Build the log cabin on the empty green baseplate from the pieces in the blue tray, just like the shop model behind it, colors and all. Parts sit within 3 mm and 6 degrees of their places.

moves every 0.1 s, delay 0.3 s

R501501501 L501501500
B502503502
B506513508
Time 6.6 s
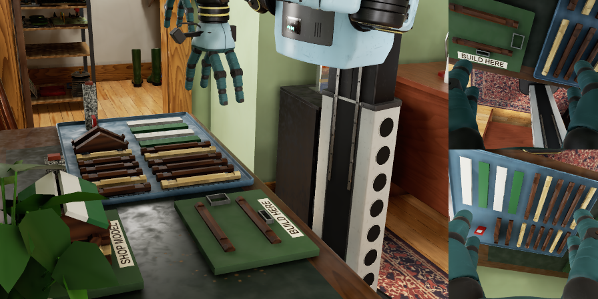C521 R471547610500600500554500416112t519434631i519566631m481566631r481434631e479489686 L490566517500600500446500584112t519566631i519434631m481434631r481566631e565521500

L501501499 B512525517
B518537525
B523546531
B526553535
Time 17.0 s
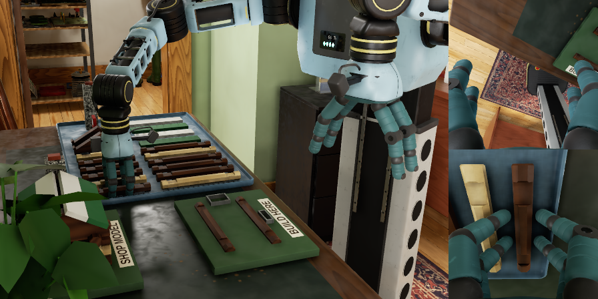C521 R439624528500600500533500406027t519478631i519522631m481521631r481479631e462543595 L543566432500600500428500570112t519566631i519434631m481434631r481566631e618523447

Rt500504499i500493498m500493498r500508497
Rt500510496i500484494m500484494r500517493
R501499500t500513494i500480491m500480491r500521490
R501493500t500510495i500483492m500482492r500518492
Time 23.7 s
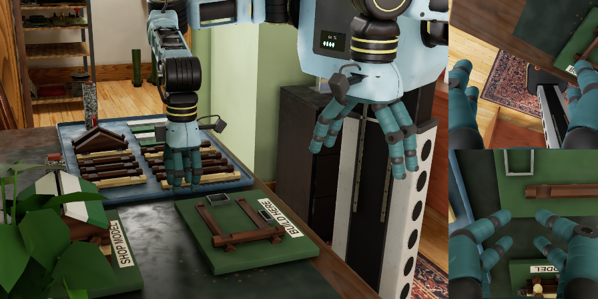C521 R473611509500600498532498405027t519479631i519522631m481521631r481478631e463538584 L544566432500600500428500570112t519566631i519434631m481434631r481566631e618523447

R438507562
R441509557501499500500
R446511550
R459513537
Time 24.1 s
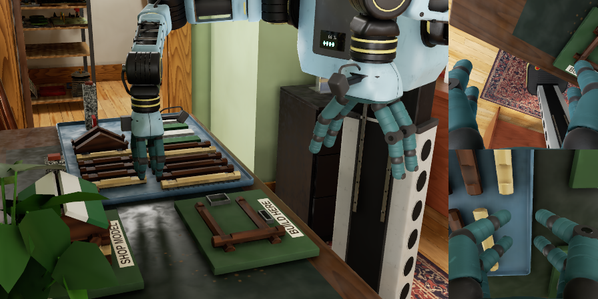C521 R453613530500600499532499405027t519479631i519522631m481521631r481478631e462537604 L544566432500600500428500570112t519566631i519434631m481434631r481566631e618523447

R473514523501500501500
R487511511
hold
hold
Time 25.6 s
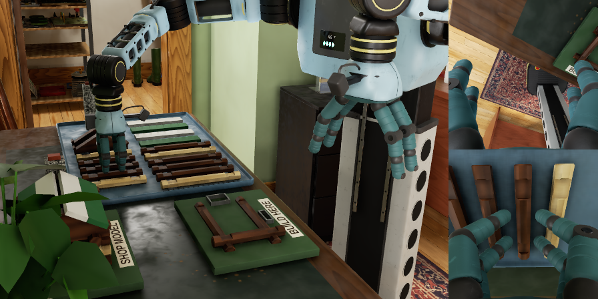C521 R432619549500600500533500405027t519479631i519522631m481521631r481478631e464538614 L543566432500600500428500570112t519566631i519434631m481434631r481566631e618523447

R500506500
R500512500
R500516500e498501492
R500517500
R501512500
R501507501
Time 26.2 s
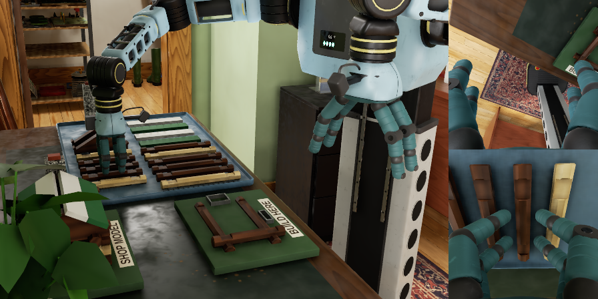C521 R431620549500600500533500405027t519479631i519522631m481521631r481478631e464539613 L543566432500600500428500570112t519566631i519434631m481434631r481566631e618523447

hold
hold
hold
Rt500504500i500496500m500495500r500505500
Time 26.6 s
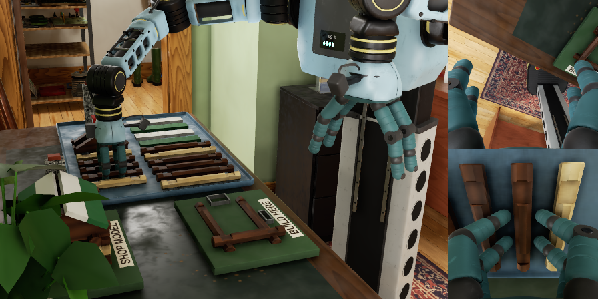C521 R431624549500600500533500405027t519479631i519522631m481521631r481478631e463539612 L543566432500600500428500570112t519566631i519434631m481434631r481566631e618523447

hold
Rt500504500i500496500r500505500
Rt500504500i500496500m500496500r500504500
Rt500500501i500499500m500499500r500501500
Rt500506498i500490497m500489496r500511496
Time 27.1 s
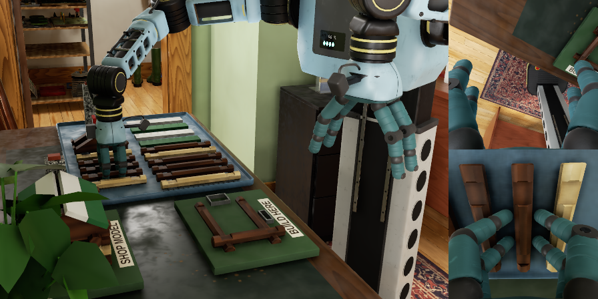C521 R431624549500600500533500405022t519481631i519519631m481518631r481481631e463539612 L543566432500600500428500570112t519566631i519434631m481434631r481566631e618523447

Rt500513494i500480491m500479490r500521490
Rt500515493i500478490m500477489r500523489
R501499500t500512494i500481491m500479490r500521490
R501491500m500480491r500520491
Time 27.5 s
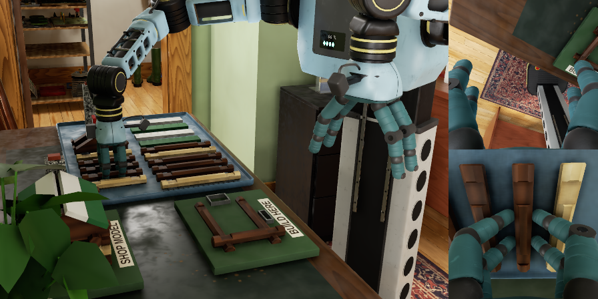C521 R431624549500600500533500405017t519484631i519517631m481516631r481484631e463539612 L543566432500600500428500570112t519566631i519434631m481434631r481566631e618523447

R503482499t500512495i500480491m500479490
R512473493t500513495i500479490m500477489r500522489
R525469485t500514494i500478489m500476488r500524488
R543473472
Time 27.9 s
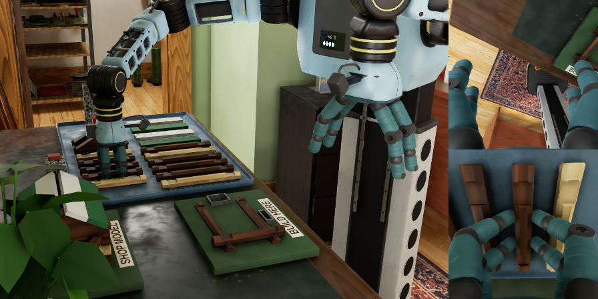C521 R431624549500600500533500405014t519485630i519515630m481515630r481485630e463539612 L543566432500600500428500570112t519566631i519434631m481434631r481566631e618523447

R559481462
R569489456e495497473
R573496453501500499500e494497462
R574500452
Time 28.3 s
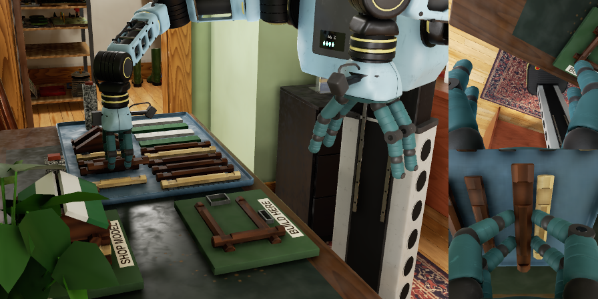C521 R438615545499600499533500405014t519485630i519515630m481515630r481485630e463537613 L543566432500600500428500570112t519566631i519434631m481434631r481566631e618523447

R574503452501500499500
R574504451502500500500
R574507452505500501500
R570508454509500503500e517507421
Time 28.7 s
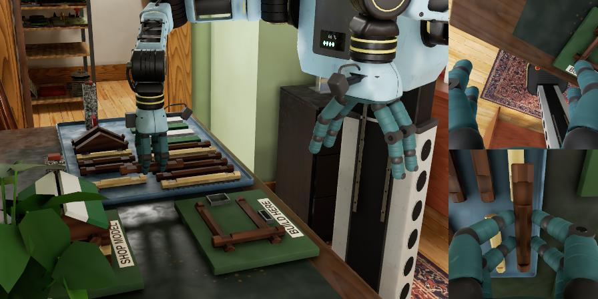C521 R460612530499600501533501405014t519485630i519515630m481515630r481485630e462536603 L543566432500600500428500570112t519566631i519434631m481434631r481566631e618523447

R563509458513500505500e526504417
R549510468513500505500e528506431
R534510479511500504500e525505449
R518507489507500502500
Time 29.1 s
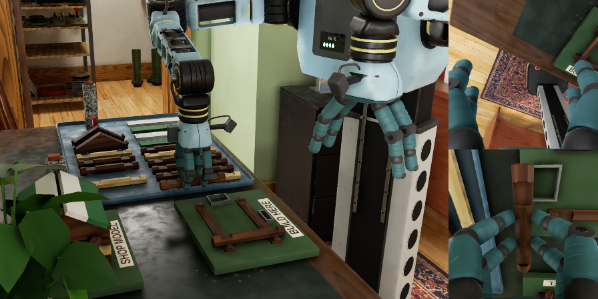C521 R483614514498600506532506406014t519485630i519515630m481515630r481485630e463539581 L543566432500600500428500570112t519566631i519434631m481434631r481566631e618523447

hold
hold
hold
hold
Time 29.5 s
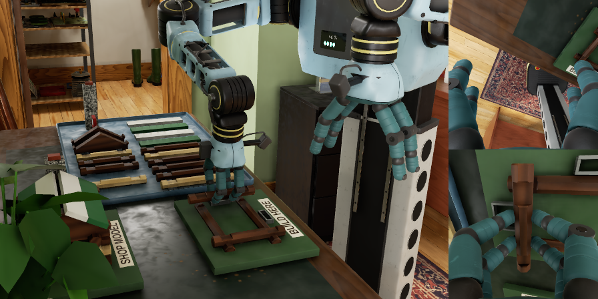C521 R496617505493598520532521407014t519485630i519515630m481515630r481485630e472541562 L544566431500600500428500570112t519566631i519434631m481434631r481566631e618523447

hold
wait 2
R499501502
hold
hold
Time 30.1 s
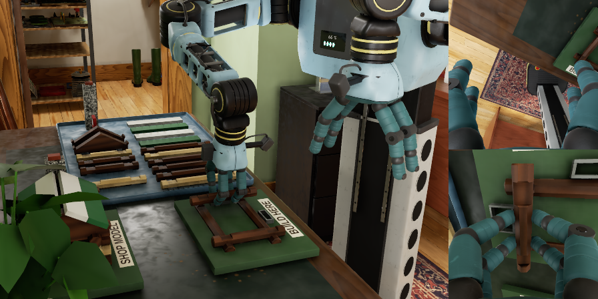C521 R496617505493598521532522408014t519485630i519515630m481515630r481485630e472541561 L544566432500600500428500570112t519566631i519434631m481434631r481566631e618523447

R500501502
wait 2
R500503502499499501500
R501506502
R501509502
R501509501499500501500
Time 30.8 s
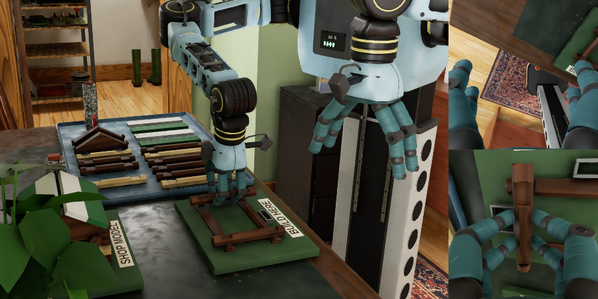C521 R496617505493598521532522408014t519485630i519515630m481515630r481485630e472541562 L544566432500600500428500570112t519566631i519434631m481434631r481566631e618523447

R500508501
R500506501
R500504501
hold
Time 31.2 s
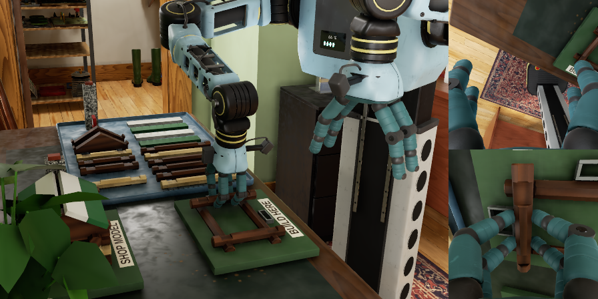C521 R496619505492598520532521408014t519485630i519515630m481515630r481485630e472542562 L544566432500600500428500570112t519566631i519434631m481434631r481566631e618523447

hold
hold
Rt500507498i500488495m500487495r500513495
Rt500501500i500501500m500501500r500501500
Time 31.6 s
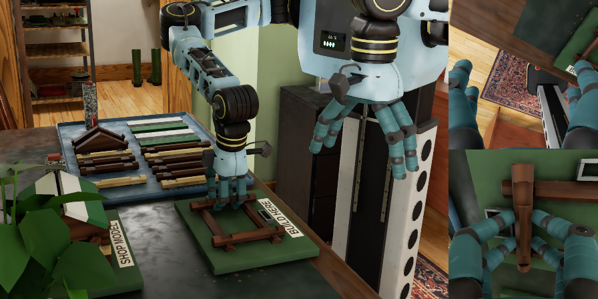C521 R496620505492598519532521408014t519485630i519515630m481515630r481485630e472543561 L544566432500600500428500570112t519566631i519434631m481434631r481566631e618523447

Rt500498500i500502500m500502500r500498500
Rt500497500i500503500m500503500r500497500
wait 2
Rt500499500i500501500m500502500r500498500
Rt500498500i500502500m500502500r500497500
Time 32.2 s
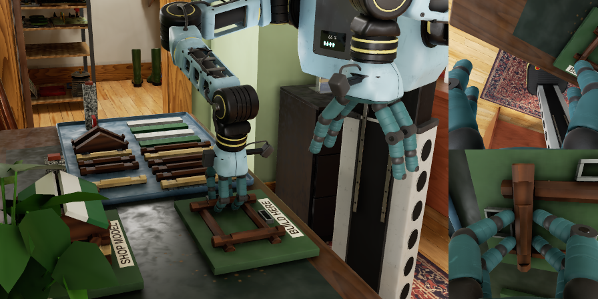C521 R496621505492598519532521408020t519482630i519518630m481518631r481483631e472543561 L544566432500600500428500570112t519566631i519434631m481434631r481566631e618523447

R500496500t500497501i500502501
R501488499m500502500
R498480507496500498500
R491476523490500495500i500501500
R483479545486500494500
R478487567485500494500
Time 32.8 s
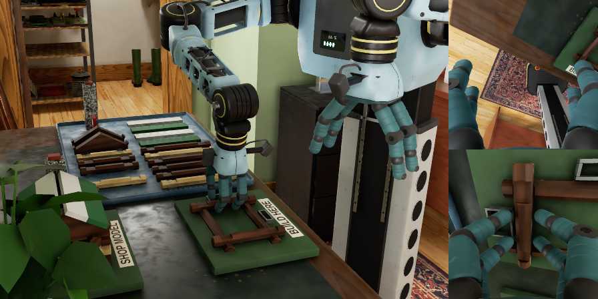C521 R496619505492598519532521408025t519479631i519521631m481521631r481479631e472542561 L544566432500600500428500570112t519566631i519434631m481434631r481566631e618523447

R477495581488500495500e479488605
R477502587493500496500
R477507585
R477511578
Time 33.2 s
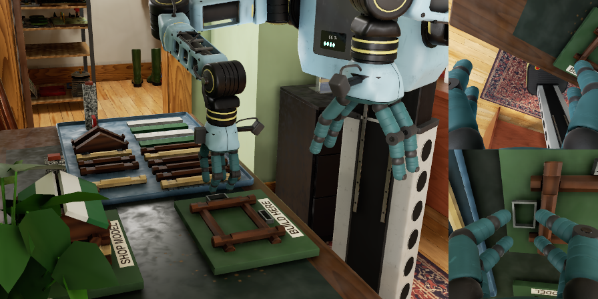C521 R492612516497600507533507406027t519479631i519521631m481522631r481479631e464539580 L544566432500600500428500570112t519566631i519434631m481434631r481566631e618523447

R479515564
R484518545
R490516526
R495511512
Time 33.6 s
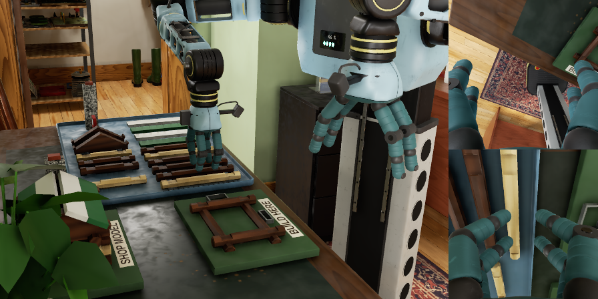C521 R484613542500600499533499406027t519479631i519522631m481522631r481479631e463537612 L544566432500600500428500570112t519566631i519434631m481434631r481566631e618523447

hold
hold
hold
hold
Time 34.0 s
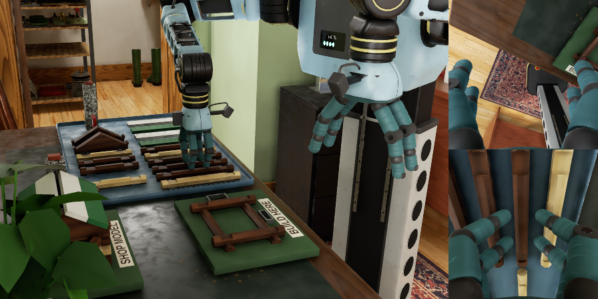C521 R480618554500600500533500406027t519479631i519522631m481522631r481479631e467537624 L543566432500600500428500570112t519566631i519434631m481434631r481566631e618523447

hold
hold
R501501500
hold
R502501500
hold
R501501500
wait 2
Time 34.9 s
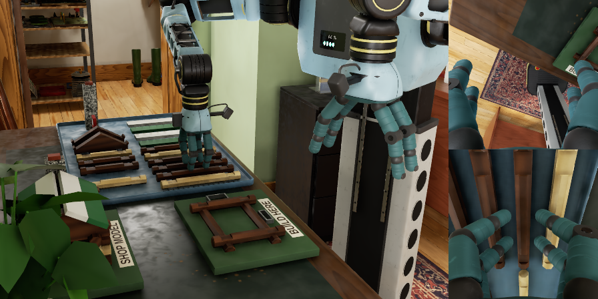C521 R480618554500600501533500406027t519479631i519522631m481522631r481479631e467537624 L543566432500600500428500570112t519566631i519434631m481434631r481566631e618523447

R500506500
R500512501499501500500
R500517501
R501518501
R501513501
R501508500
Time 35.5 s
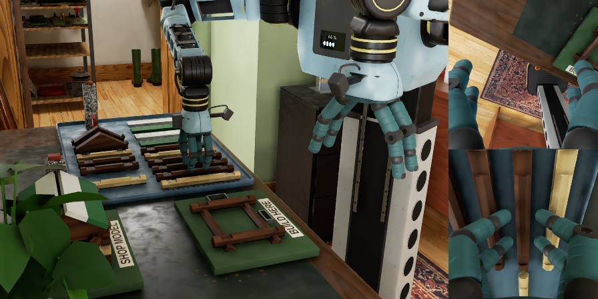C521 R480620554500600500533500406027t519479631i519522631m481522631r481479631e467538623 L543566432500600500428500570112t519566631i519434631m481434631r481566631e618523447

hold
hold
hold
Rt500505500i500495500m500496500r500504500
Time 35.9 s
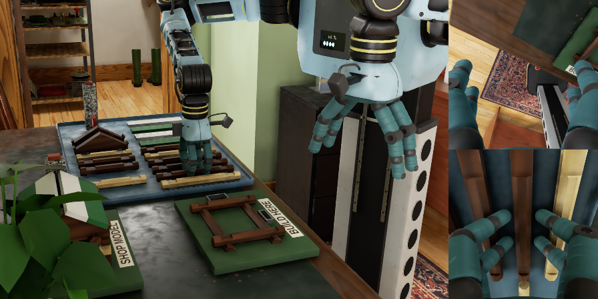C521 R480624554500600500532500405027t519479631i519522631m481522631r481479631e466539622 L543566432500600500428500570112t519566631i519434631m481434631r481566631e618523447

hold
Rt500505500m500496500
Rt500504500i500496500m500496500r500504500
Rt500501500i500499500m500498500r500501500
Rt500506497i500489496m500490497r500509497
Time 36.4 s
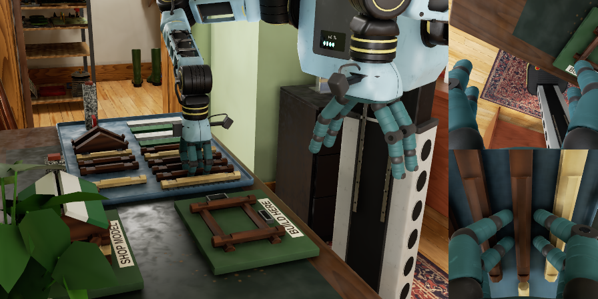C521 R480624554500600500532500405020t519482631i519519631m481519631r481481631e466539622 L543566432500600500428500570112t519566631i519434631m481434631r481566631e618523447

R500499501t500513494i500480491m500481492r500518492
R500493501t500515493i500477489m500479490r500521490
R501485499500499501500t500513494i500479490r500520491
R502479492500494501500t500513495i500479490
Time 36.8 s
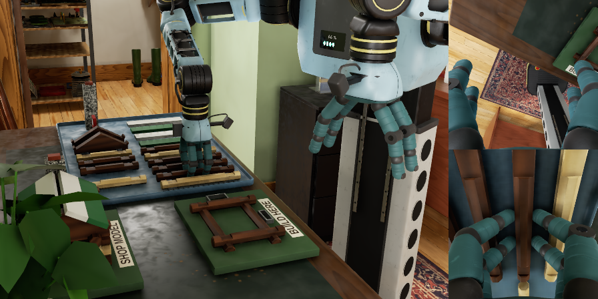C521 R480624554500600500532500405016t519484631i519517631m481517631r481484631e466539622 L543566432500600500428500570112t519566631i519434631m481434631r481566631e618523447

R504477482500488501500i500478490r500520491
R506480466500477500500t500514494i500477489m500479490e489493467
R509484451500468500500e486494449
R510489440500461500500e486493437
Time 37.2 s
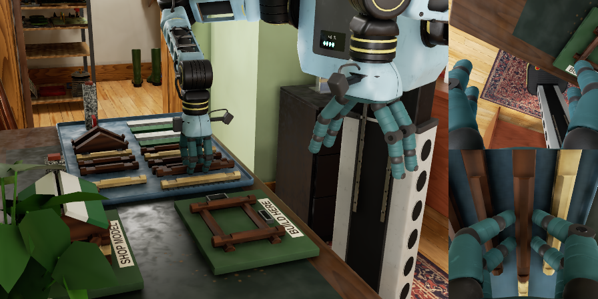C521 R480621553500600500534500406014t519486630i519516630m481515630r481485630e467538623 L543566432500600500428500570112t519566631i519434631m481434631r481566631e618523447

R512491436500457500500
R513493435500456500500
R513494435499456500500
R513496434499456500500
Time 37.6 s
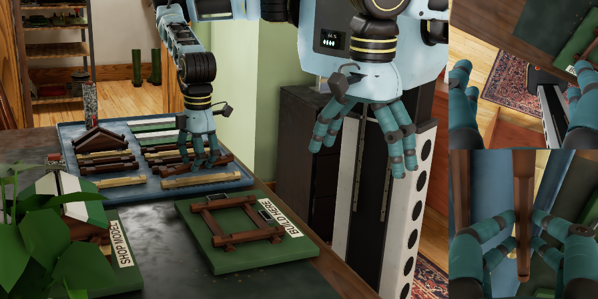C521 R482615540500600500561500420014t519486630i519515630m481515630r481485630e463537609 L543566432500600500428500570112t519566631i519434631m481434631r481566631e618522447

R513497434499456500500
R513498434499456500500
R512500435499456500500
R511502440499459501500e524502445
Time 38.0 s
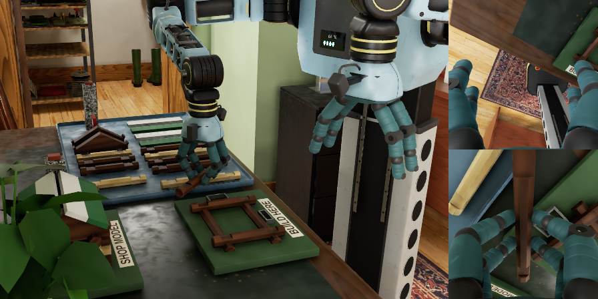C521 R486613518500600501591500459014t519486630i519515630m481515630r481485630e462537588 L544566432500600500428500570112t519566631i519434631m481434631r481566631e618523447

R510504446499463501500e526502450
R508507460499472501500
R505509473499481500500
R502508486
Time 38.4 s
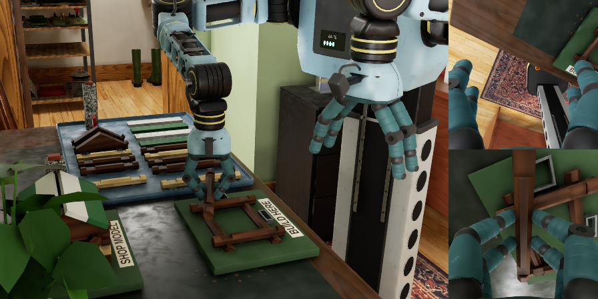C521 R489612497500600501600500506014t519486630i519515630m481515630r481485630e468538568 L544566432500600500428500570112t519566631i519434631m481434631r481566631e618523447

hold
hold
hold
R500501501499500500500
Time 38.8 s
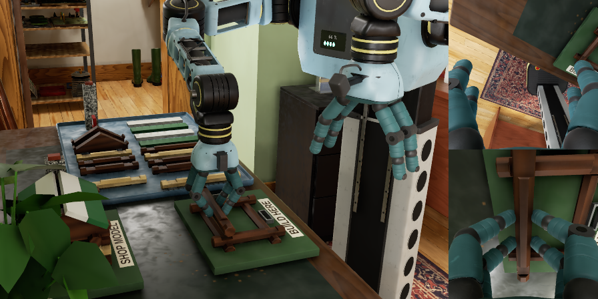C521 R492614486500600501595500532014t519486630i519516630m481515630r481485630e475540557 L544566432500600500428500570112t519566631i519434631m481434631r481566631e618523447

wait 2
R499503501500499499500t500513495
R498505501500499498500
R498508501
R499510501
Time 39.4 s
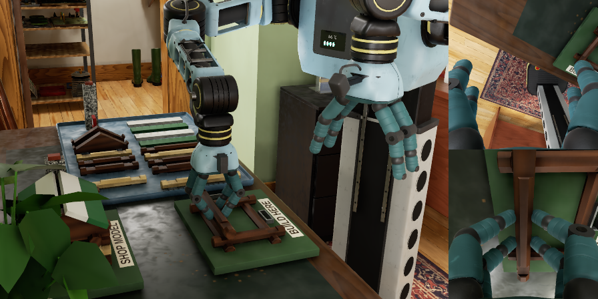C521 R492615485500600500594500533014t519486630i519516630m481515630r481485630e475540557 L544566432500600500428500570112t519566631i519434631m481434631r481566631e618523447

R500510502
R500509502
hold
hold
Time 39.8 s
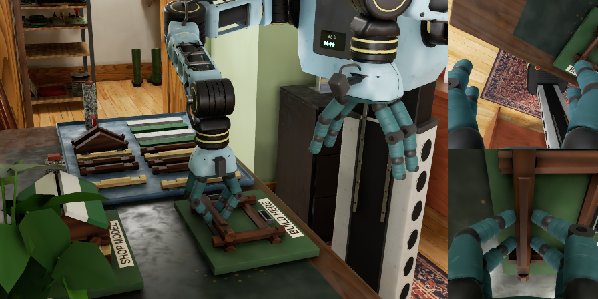C521 R491617485502600500594498534014t519486630i519515630m481515630r481485630e475541557 L544566432500600500428500570112t519566631i519434631m481434631r481566631e618523447

hold
Rt500507498i500488496m500489496r500511496
Rt500501500i500501500m500501500r500501500
Rt500498500i500502500m500502500r500498500
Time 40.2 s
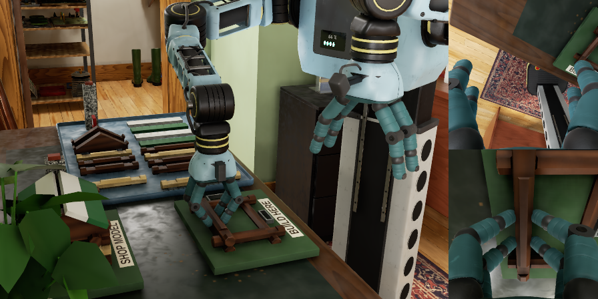C521 R491619485502600500594498534015t519485630i519516631m481516630r481485630e475542557 L544566432500600500428500570112t519566631i519434631m481434631r481566631e618523447

Rt500496500i500503500m500503500r500496500
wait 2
Rt500498500i500502500m500502500
Rr500498500
R500496501t500498500i500502500m500502500
R500489501t500498501r500498501
R498480508500504500500
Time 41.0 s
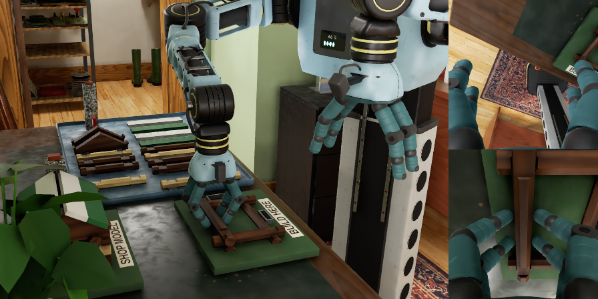C521 R491619485502600500594498534023t519481630i519520631m481519631r481481630e475543557 L544566432500600500428500570112t519566631i519434631m481434631r481566631e618523447

R495471521500513500500
R492469538500524500500e476477536
R489473555500533500500
R487482568501539500500
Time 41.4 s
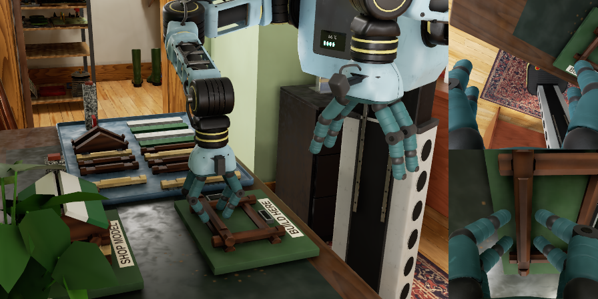C521 R491615486502600500595498532027t519478631i519521631m481521631r481478631e474541558 L544566432500600500428500570112t519566631i519434631m481434631r481566631e618523447

R486490575501542500500
R486497579501543500500
R486503580502543499500
R486507581502543499500e496498577
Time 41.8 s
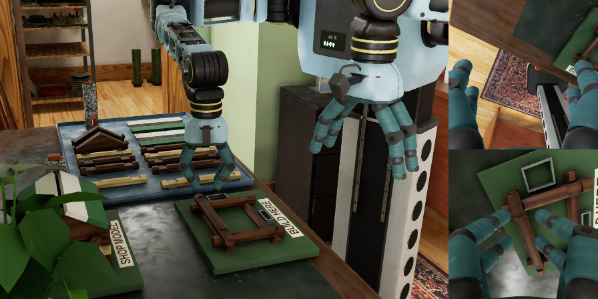C521 R487606503501600499600499497027t519478631i519521631m481521631r481478631e466535572 L544566432500600500428500570112t519566631i519434631m481434631r481566631e618523447

R486511581502543500500e503498580
R487514580501543500500e511499581
R488518579501543500500
R489521574501541500500
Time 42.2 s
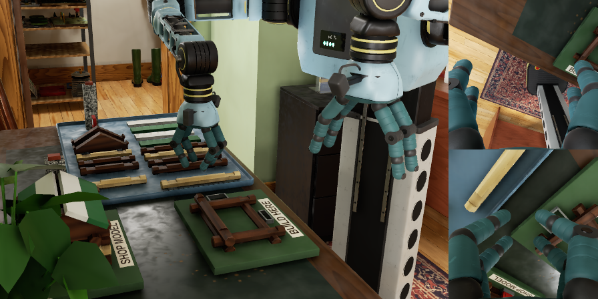C521 R482607528501600499587499451027t519478631i519521631m481521631r481478631e461534597 L544566432500600500428500570112t519566631i519434631m481434631r481566631e618523447

R491523566501538500500
R493522552501531500500
R495520535501522500500
R497516520501513500500
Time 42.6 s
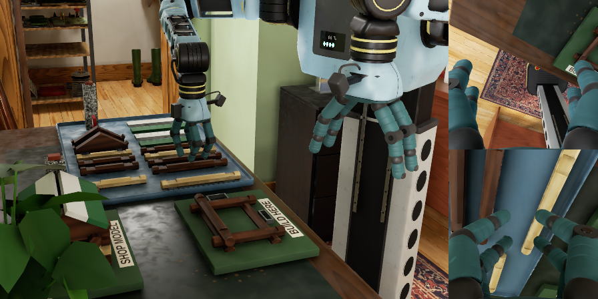C521 R478612553500600499556499417027t519478631i519521631m481521631r481478631e466535623 L543566432500600500428500570112t519566631i519434631m481434631r481566631e618523447

R499510510
hold
R501502502
hold
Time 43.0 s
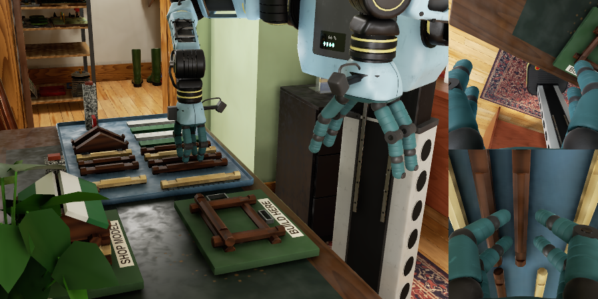C521 R476618564500600499534499406027t519478631i519521631m481521631r481478631e473536635 L543566432500600500428500570112t519566631i519434631m481434631r481566631e618523447

hold
R501506500500501500500
R502512499
R502516499
R501517500
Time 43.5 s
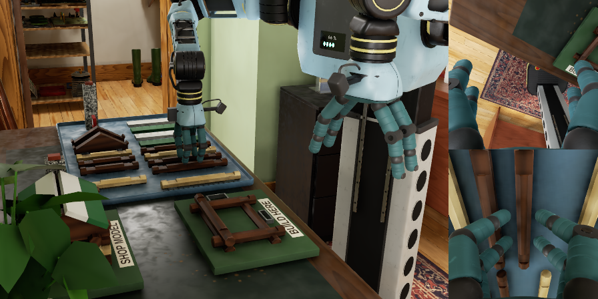C521 R476619565500600500533500406027t519478631i519521631m481521631r481478631e473536636 L543566432500600500428500570112t519566631i519434631m481434631r481566631e618523447

R501513501
hold
hold
hold
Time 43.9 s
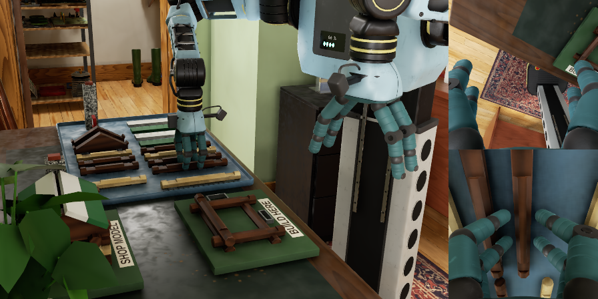C521 R476623564500600500533500405027t519478631i519521631m481521631r481478631e472537634 L543566432500600500428500570112t519566631i519434631m481434631r481566631e618523447

hold
Rt500506500i500496501m500496501r500505500
hold
Rt500506500i500495500m500496500r500505500
Rt500501500i500498500m500499500r500501500
Rt500505498i500492497m500492497r500507497
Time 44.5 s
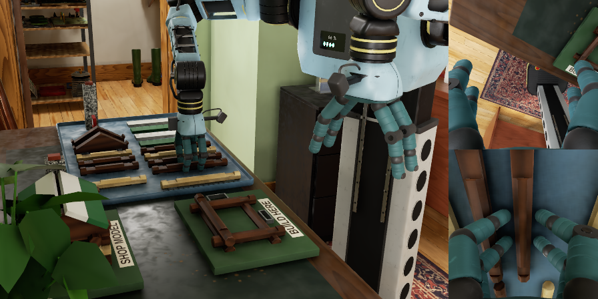C521 R476624564500600500533500405025t519479631i519521631m481520631r481479631e472537633 L543566432500600500428500570112t519566631i519434631m481434631r481566631e618523447

Rt500509496i500485494m500486495r500514495
R500496500t500512495i500482493m500483493r500517493
R500489500i500483493
R503478495500496500500i500482493m500483493r500516493
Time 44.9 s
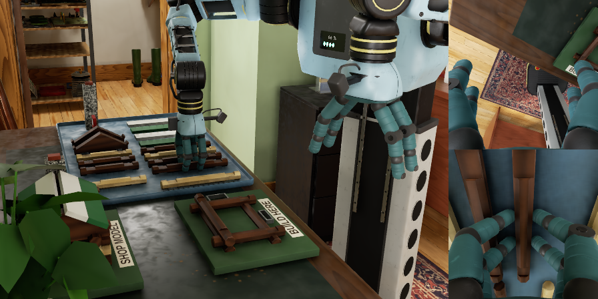C521 R476624564500600500533500405016t519485631i519517631m481516631r481484631e472537633 L543566432500600500428500570112t519566631i519434631m481434631r481566631e618523447

R509467486500489500500
R516464473501478500500
R524468458501469500500e478493459
R530477445500462500500e473494439
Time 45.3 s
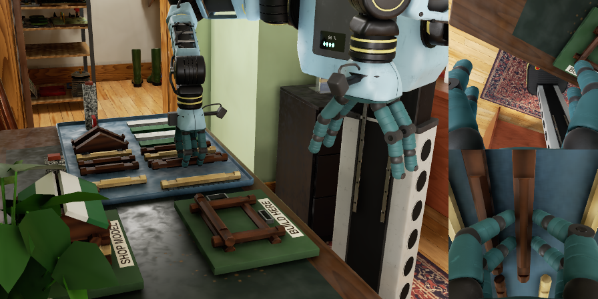C521 R477620564500600500534500406014t519485630i519516631m481516630r481485630e472537634 L543566432500600500428500570112t519566631i519434631m481434631r481566631e618523447

R534485437500459500500e474495424
R536492433500457500500e479496418
R538497431500457500500e488499412
R539501430499457500500e497499412
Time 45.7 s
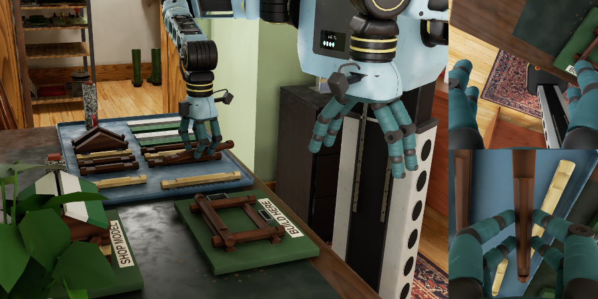C521 R484610550500600500564500423014t519485630i519516631m481516630r481485630e467535624 L543566432500600500428500570112t519566631i519434631m481434631r481566631e618523447

R539504429499457499500
R539506428499457499500
R538508428499457499500
R536510432499459500500
